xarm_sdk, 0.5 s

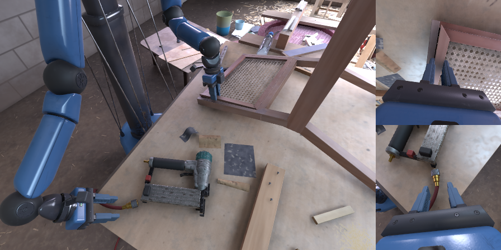R 324 -569 46, 43 47 -77, 74 -68 0, 44. L 411 23 72, 19 -2 -98, 14 99 0, 20. Camera 629 -611 647, -33 56 -76, 88 47 -3
right.set_servo_cartesian([323.6, -568.9, 45.6, 180.0, -39.9, 47.5])
right.set_gripper_position(399)
left.set_servo_cartesian([410.7, 22.9, 72.0, 179.7, 11.2, 171.9])
left.set_gripper_position(182)

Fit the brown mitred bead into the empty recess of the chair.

right.set_servo_cartesian([323.5, -568.8, 45.7, 180.0, -39.9, 47.5])
left.set_servo_cartesian([418.5, 17.8, 71.3, 179.7, 12.4, 171.8])
left.set_gripper_position(0)
